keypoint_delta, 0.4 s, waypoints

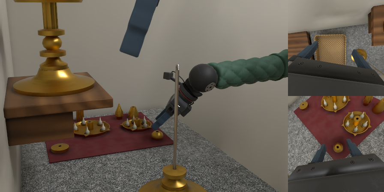R 47 378 1016, -65 75 15, 22 0 98, 66. L -14 50 411, -33 93 -13, -2 13 99, 110. Base. Camera 1205, 0 27 96, 100 0 0

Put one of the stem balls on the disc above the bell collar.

R499501501501500502502499502 L500500500 B500500500
